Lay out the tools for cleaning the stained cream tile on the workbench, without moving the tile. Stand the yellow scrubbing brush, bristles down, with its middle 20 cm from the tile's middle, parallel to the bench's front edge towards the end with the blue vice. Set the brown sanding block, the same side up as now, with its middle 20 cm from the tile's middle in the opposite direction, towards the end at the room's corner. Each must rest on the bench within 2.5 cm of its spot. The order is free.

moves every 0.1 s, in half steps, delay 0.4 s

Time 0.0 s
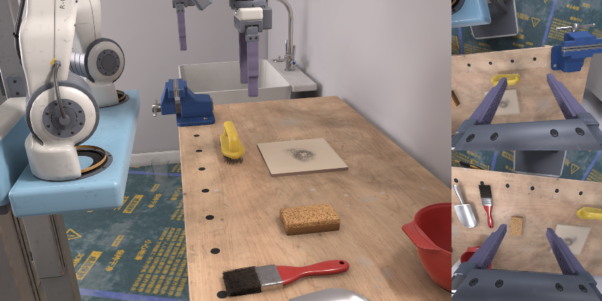C523 R508554452500600500488500599080e443469426 L467554563500600500487500599080e419468512

hold
R508510497 L508506493500510500500
R523526493 L522516482500524500500
R541546488 L539532465500544500500
R556566485 L554546451500562500500
R565580484 L565556442500574500500
R570588482 L569562438500580500500
R569592482 L569566438500582500500
R566594483 L569568440498582499500
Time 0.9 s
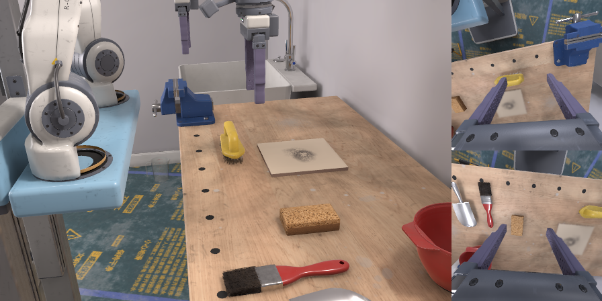C523 R512559451500600500488500599080e447469427 L471557560500600500502500600080e420468513

R563596484 L566572441498582499500
R561598484501502498500 L563576441498582499500
R553602485 L560580444501582498500
R549604486 L557584450501582498500
R541604488 L549588457499580497500
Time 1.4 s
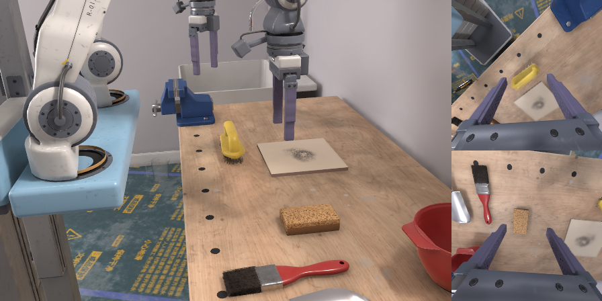C523 R526576448500600500488500599080e463474431 L484570548499600500553500585080e428468518

R533602491 L539590465498576499500
R523592493 L528584473498568499500
R512578497 L517574484500556500500
R505556498 L509554491501540498500
hold
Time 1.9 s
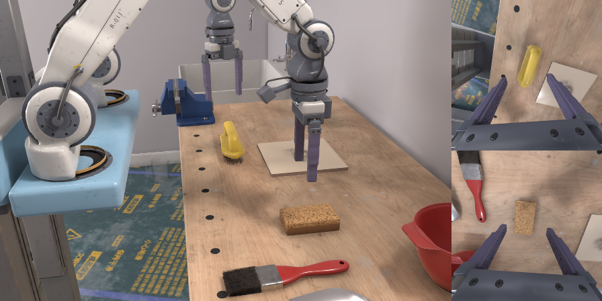C523 R536596445500600500489500599080e480484433 L496586538500600500590500544080e443471521

hold
L500502500500504500500
L500500500
R500500500
hold
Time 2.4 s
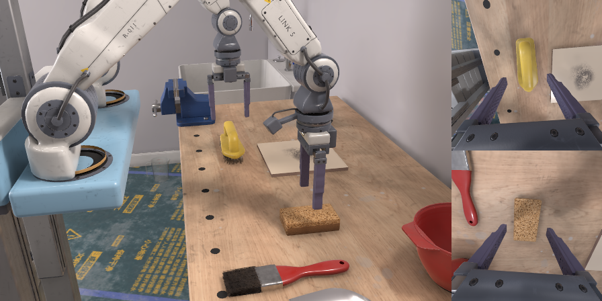C523 R538609445500600500489500599080e488492434 L498598535500600500599500513080e455476523

R500514500 L499514502
R498536499499500502500 L498536504
R498556499499498502500 L498556504
R498566499 L498568504
R498564499 L499564502
R498554499 L500556500
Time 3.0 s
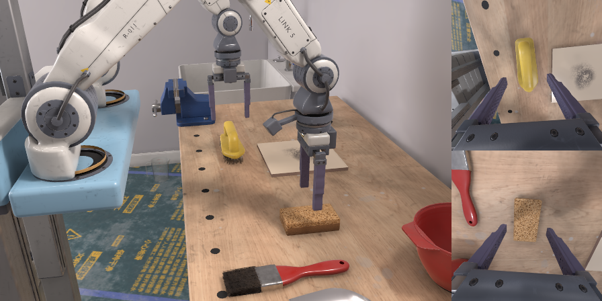C523 R538609445500600500489500599080e489492434 L499598535500600500599500512080e456476523

R500538500 L500538500
hold
hold
R500502500
hold
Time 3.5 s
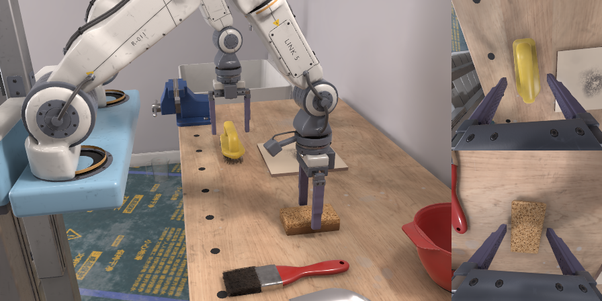C523 R538621445499600500488500599080e495499435 L498610536500600500599500512080e465482526

hold
R500500500498500499460 L500500500498500499460
R500500500498500499460 L500500500498500499460
R500500500500500500460 L500500500500500500460
L498500499500498500460
L498500499500500500462
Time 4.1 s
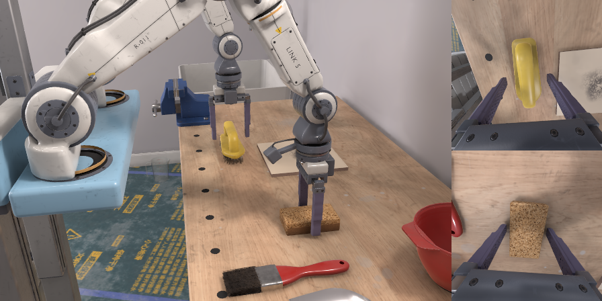C523 R538624445499600500488500599080e496500435 L498613536500600500599500512080e467483527

R500500500500500500460
R500496500500500500490 L502496501500500500500
R499484502500500500490 L505478504
R502468505500500500490 L514458513
R507452519 L532444535
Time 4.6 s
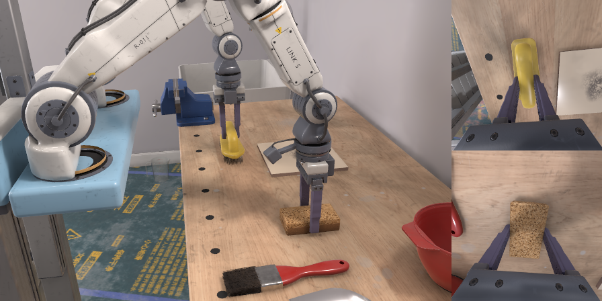C523 R538624445500600500488500599061e496500436 L498613536500600500599500512025e467483527

R513446537 L555444557
R524450558 L575454580
R529460574 L589466593
R534474583 L594480600
R534486587 L597490604
R535498590 L597498604
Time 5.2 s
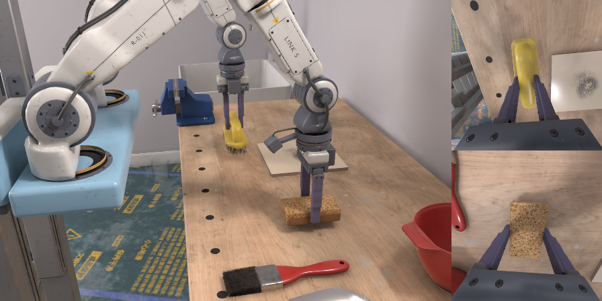C523 R539618447500600500488500599061e493497436 L502606540500600500599500512025e463481527

R535506590 L597504604
R533514584 L591512597
R528520575 L584518589
R524528558 L568526572
R516530541 L551530555
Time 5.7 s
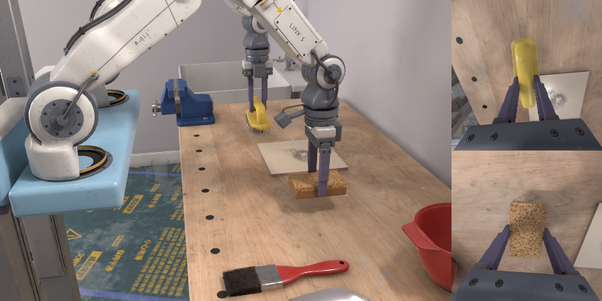C523 R545612462499600499488501599061e493500444 L520602559500600499599501512025e471489536

R509524522 L531524532
L516514517
hold
hold
hold
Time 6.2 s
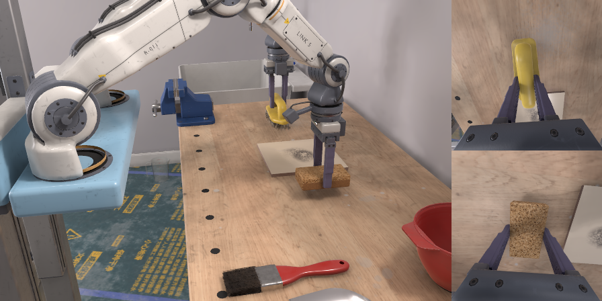C523 R550617476499600499488501599061e497510452 L536606576500600499599501512025e481504546

R500502500 L500500500
R503512499 L504512497
R504526497 L505524494502500501500
R504530495 L505530494
R504528497 L504526495
R503518499 L501516498
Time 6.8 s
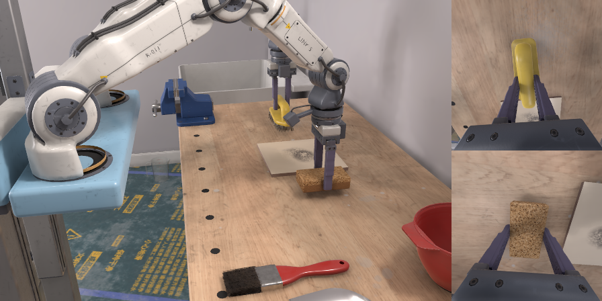C523 R551618478500600500488500599061e497511453 L538607578500600500599500512025e482507547

hold
L500502500
hold
hold
R498500499500500500519 L500500500500500500540
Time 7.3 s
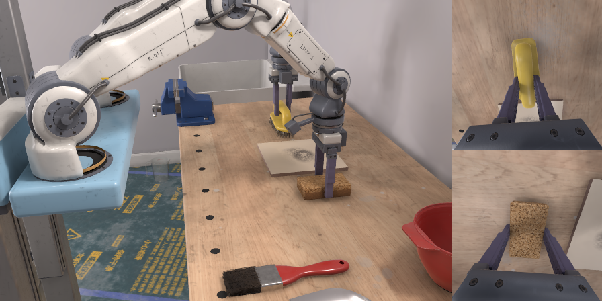C523 R552623477500600500488500599061e499514453 L539612577500600500599500513025e484510547

L500500500500500500540
L500500500500500500540
L500500500500500500519
hold
hold
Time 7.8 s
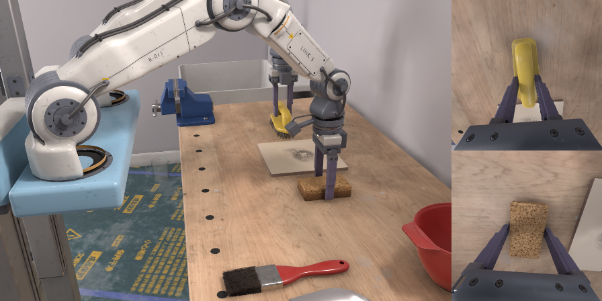C523 R552624477500600500488500599080e499515453 L539612577500600500599500512046e484510547

R500488500 L500488500
R500466500 L500466500
R498438499 L497438501
R494410499 L494410499
R483394499 L483394499
R470388497 L470388497
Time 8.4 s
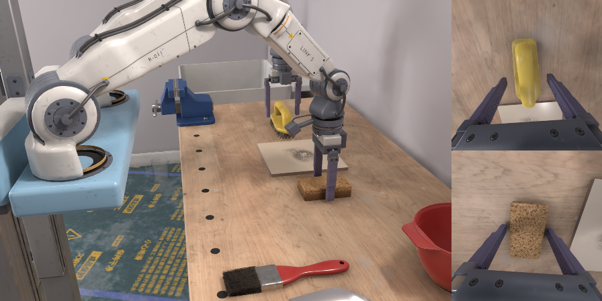C523 R552623477500600500488500599080e499515453 L539612577500600500599500512080e484510547

R452394493 L452394495
R434404491 L434406491
R423422490 L423422490
R423440490 L421440489
R440462491 L438460491
